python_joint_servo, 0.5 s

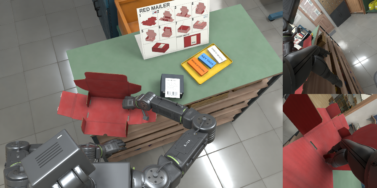R joints 70 48 -99 99 84 -30 -45, 498 -116 17, 28 -2 -96, 6 100 0, 0, tips 12 34 104, 18 45 105, 2 43 105, -10 43 102, -24 42 91. L joints 35 33 -92 126 7 -54 39, 267 -52 -16, 6 -13 -99, -45 88 -14, 81, tips 13 11 103, 18 -89 104, 3 -89 105, -11 -90 103, -24 -88 86. Torso joints 806. Base. Camera -29 -146 1246, 44 -3 -90, -1 -100 2
right.servo_j([1.221, 0.833, -1.735, 1.732, 1.473, -0.519, -0.777])
right.gripper.move(0.000)
right.move_thumb(0.012, 0.034, 0.104)
right.move_index(0.018, 0.045, 0.105)
right.move_middle(0.002, 0.043, 0.105)
right.move_ring(-0.010, 0.043, 0.102)
right.move_little(-0.024, 0.042, 0.091)
left.servo_j([0.603, 0.575, -1.606, 2.204, 0.124, -0.942, 0.678])
left.gripper.move(0.081)
left.move_thumb(0.013, 0.011, 0.103)
left.move_index(0.018, -0.089, 0.104)
left.move_middle(0.003, -0.089, 0.105)
left.move_ring(-0.011, -0.090, 0.103)
left.move_little(-0.024, -0.088, 0.086)
torso.move(0.806)
base.move(0.000, 0.000, 0.000)

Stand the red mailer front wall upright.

right.servo_j([1.209, 0.823, -1.738, 1.704, 1.492, -0.516, -0.802])
right.move_thumb(0.015, 0.055, 0.094)
right.move_index(0.017, 0.035, 0.100)
right.move_middle(0.003, 0.036, 0.102)
right.move_ring(-0.010, 0.040, 0.101)
right.move_little(-0.024, 0.041, 0.091)
left.servo_j([0.607, 0.572, -1.606, 2.186, 0.132, -0.926, 0.673])
left.move_thumb(0.013, 0.010, 0.103)
left.move_ring(-0.011, -0.090, 0.102)
